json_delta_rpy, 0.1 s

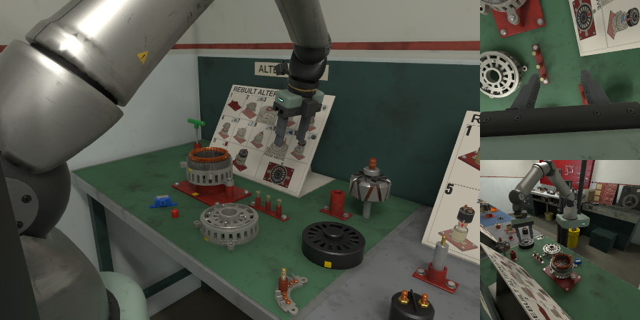R 450 -476 186, 25 6 -97, 28 -96 1, 60. Base. Camera -272 -118 404, 90 -29 -32, -31 -95 -1

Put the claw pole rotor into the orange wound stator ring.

{"arm": {"position": {"x": -15.7, "y": -23.1, "z": 2.2}, "rotation": {"roll": -0.6, "pitch": 2.1, "yaw": 0.3}}}
